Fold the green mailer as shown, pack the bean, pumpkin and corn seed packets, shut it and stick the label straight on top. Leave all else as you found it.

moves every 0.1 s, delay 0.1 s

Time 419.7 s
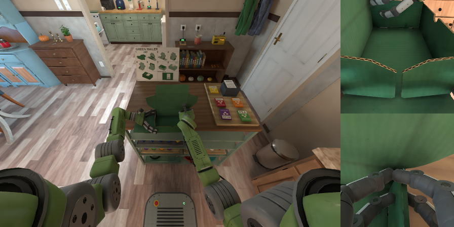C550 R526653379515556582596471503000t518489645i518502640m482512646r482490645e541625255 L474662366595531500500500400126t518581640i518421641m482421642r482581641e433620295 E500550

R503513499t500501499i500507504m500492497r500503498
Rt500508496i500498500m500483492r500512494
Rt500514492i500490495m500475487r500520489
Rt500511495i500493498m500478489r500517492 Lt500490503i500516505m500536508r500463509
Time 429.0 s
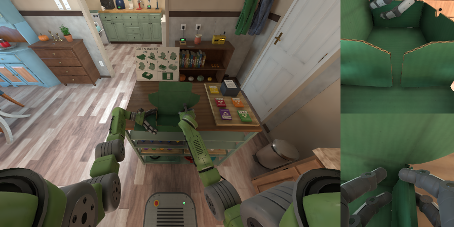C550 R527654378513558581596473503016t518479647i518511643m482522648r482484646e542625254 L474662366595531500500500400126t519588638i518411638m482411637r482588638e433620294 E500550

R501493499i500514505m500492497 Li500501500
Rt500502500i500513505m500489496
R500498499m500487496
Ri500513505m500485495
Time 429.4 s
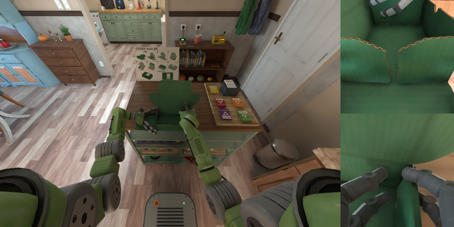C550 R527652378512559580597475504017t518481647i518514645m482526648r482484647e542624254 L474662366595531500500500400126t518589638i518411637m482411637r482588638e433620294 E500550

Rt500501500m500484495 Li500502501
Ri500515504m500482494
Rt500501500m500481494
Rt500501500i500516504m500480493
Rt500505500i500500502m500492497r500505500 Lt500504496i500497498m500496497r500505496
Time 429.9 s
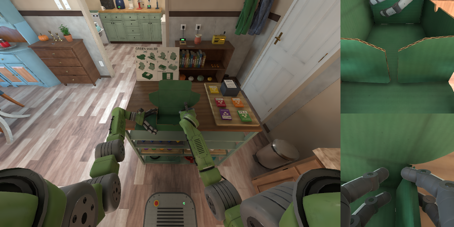C550 R527652378512558580597475504014t518482647i518513646m482525648r482484647e542624254 L474662366595531500500499400126t518589638i518411637m482411637r482589637e433620294 E500550

R500500499t500505500i500497501m500495498 L500499499t500508492i500492494m500491494r500511492
R500501499500501501500t500505500i500497501m500496499r500505500 L500499500i500490494r500512492
R501502499t500505500i500496501m500498500r500505500 Lr500506496
R501502499t500505500i500496501m500499500r500505500 L500500500i500497498r500502499
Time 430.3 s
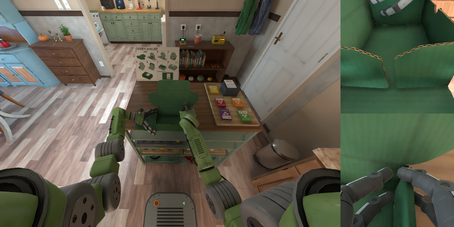C550 R527652378512558580597476503004t518488647i518508646m482522647r482488647e542624254 L474662366595531500500500400126t518596631i518403632m482403632r482597632e433620294 E500550

R501502499t500505500i500496500r500505500 L500500500
Rt500505500r500505500 L500499501
R500502499t500504498i500493497m500492498r500506498 L500499500
Rt500508496i500488494m500486496r500510495
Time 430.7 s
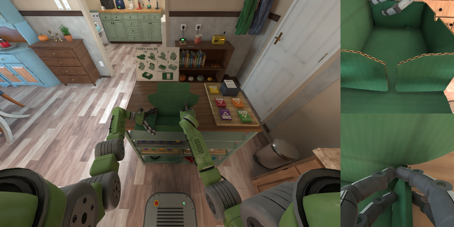C550 R527653378512558580597476503000t518492647i518506647m482521647r482494647e542624254 L474662367595531500500500400126t518597630i518403632m482403632r482598631e433620295 E500550

Rt500504498i500492497m500492498r500504498 L500500499
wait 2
Rt500504498
Ri500494497
Rt500503498 L500499499
L500498498
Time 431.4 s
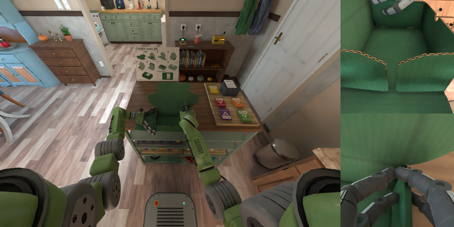C550 R527653378512558580597476503000t518492647i518504647m482519647r482496646e542625254 L474662367595531500500500400126t518597630i518403632m482403632r482598631e433620295 E500550

hold
Ri500495498 L500499498
hold
hold
L504499501
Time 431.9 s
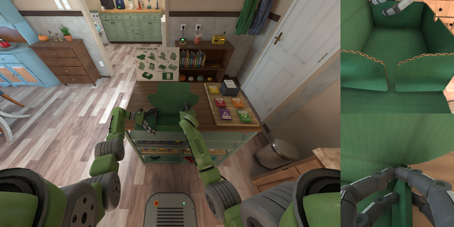C550 R527653378512558580597476503000t518492646i518504647m482519647r482496646e542625254 L474662367595531500500500400126t518597630i518403632m482403632r482598631e433620295 E500550

L508498502500501500500
Rt500503499 L510498503
Ri500496498 L509499503501501500500
L506499502
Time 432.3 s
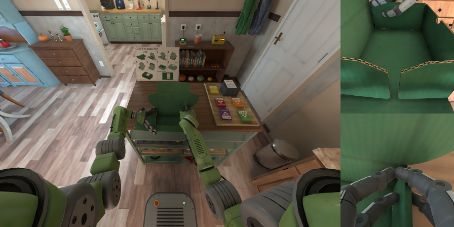C550 R527653378512558580597476503000t518492646i518504647m482519647r482496646e542625254 L476662368595531499499500400126t518597630i518403632m482403632r482598631e434619296 E500550

Rt500503498
hold
hold
R502501498501500502500t500502499 Lt500496505i500506504m500506504r500494504
R503500498502500503500 Lt500490509i500512508m500512508r500488508
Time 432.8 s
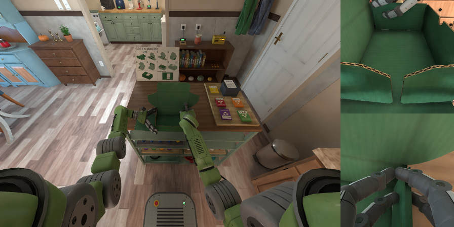C550 R527653378512558580597476503000t518491646i518504646m482519647r482496646e542625254 L477662368595531499499501400126t518597630i518403632m482403632r482598632e434619297 E500550

R503500498503501504500 Lt500489509i500512508m500512508r500488508
R503500498503501504500 Lt500487509i500499499m500510506r500490506
R503500499503501504500 Lt500501499i500495496m500507504r500493504
R504499499503501504500 Lm500506504r500494504
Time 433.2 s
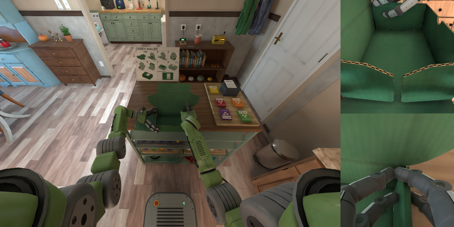C550 R528653378510556582598481502000t518491646i518504646m482519647r482496646e543625253 L477662368595531499499501400126t518586639i518410637m482415640r482585640e434619297 E500550

R504499499503501505500i500497498 Lt500501499i500502501m500500501r500499500
R504499499503501505500 Lt500484508i500524512m500521508r500479508
R503499499503501504500i500498499 Lt500468512i500546515m500544510r500455510
R503499498503501504500 Lt500459510i500561511m500564507r500437507
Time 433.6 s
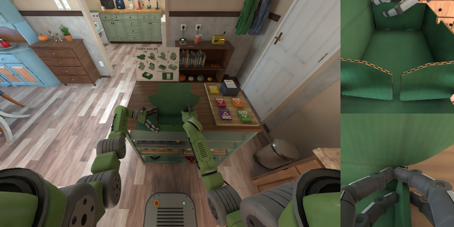C550 R529653378507553584599487500000t518491646i518503646m482519647r482496646e543626251 L477662368595531499499501400126t518582641i518416640m482418642r482582642e434619297 E500550

R503499498503500504500 Li500554508m500563506r500437506
R503499499503500504500 Lr500437505
R502499499 Lm500562505r500437505
Lt500464508i500551508r500438506
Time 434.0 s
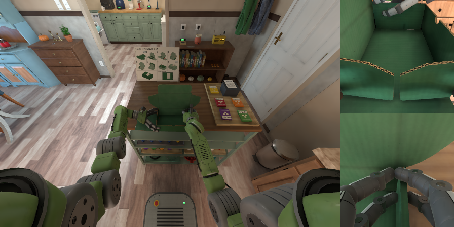C550 R530652378505550586600492499000t518491646i518504646m482517646r482495646e544627249 L478662368595531499499501400126t518579642i518420641m482419642r482580642e434619297 E500550

Lr500439506
hold
Rt500502499i500498499
Rt500496499i500505500m500499499r500497499
Rt500484501i500519502m500507500r500485501
Rt500477500i500528501m500512500r500477500
Ri500526501m500512501r500479501 Li500550508r500438506
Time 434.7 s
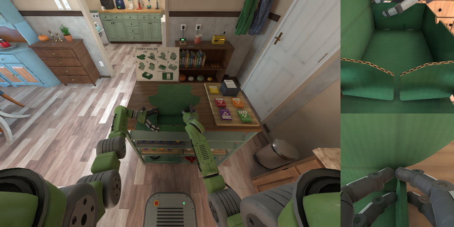C550 R530652378505550587600492499006t518486646i518508646m482518646r482491646e544627249 L477662368595531499499501400126t518580642i518420641m482419642r482580642e434619297 E500550

R501500499500500501500t500491500i500514500m500508500
hold
R500499499
Rt500501500i500499500
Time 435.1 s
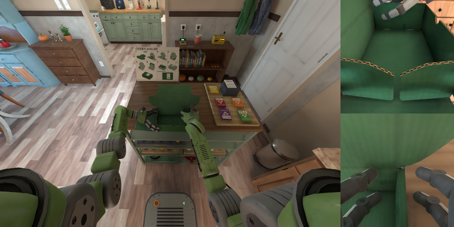C550 R530652378504550586600493499048t518468646i518532647m482530647r482471647e544627249 L477662368595531499499501400126t518580642i518420640m482419642r482580642e434619297 E500550

R500499499
Rt500501500
Rt500501500 Lt500465508i500549508m500563505r500437505
R501498499t500501500i500499499
R501492499t500501500
R502483499
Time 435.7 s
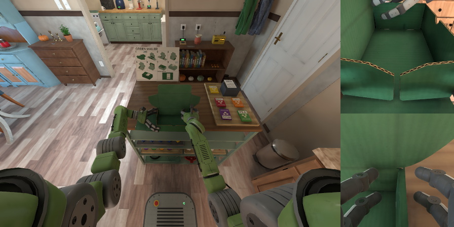C550 R530652378504550587600493499045t518469646i518530647m482530646r482470647e544627248 L477662368595531499499501400126t518580642i518420640m482419642r482580642e434619297 E500550

R504473499
R505468499
R503478499 Li500548508m500564505r500436505
R501491499
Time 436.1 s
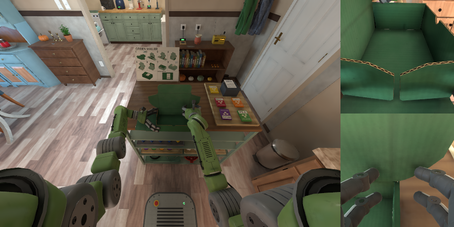C550 R531641378504550587600493499044t518470646i518530646m482530646r482470647e544625249 L477662368595531499499501400126t518580642i518420640m482419642r482580642e434619297 E500550

hold
hold
R501500497499490500500t500494500i500506500m500506500r500494500 Lt500483506i500523508m500533509r500468509
R501500495499479500500 Lt500499500i500500501m500500501r500500501
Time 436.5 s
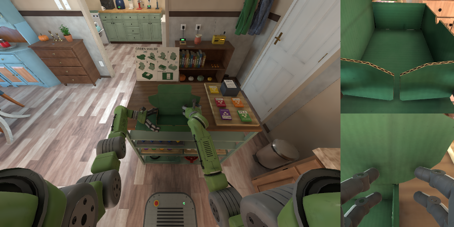C550 R531641378504550586600493500044t518470646i518530646m482530646r482470647e544624249 L477662368595531499499501400126t518580642i518420640m482419642r482580642e434619297 E500550

R502499493499473501500 Lt500501500i500499500m500499500r500501500
R502498494499473502500 Lt500501499i500499499m500499499r500501499
R501498494500472502500 Lt500501499i500500499m500500499r500501499
R501498495500472501500 Lt500501498i500500499m500499498r500501498
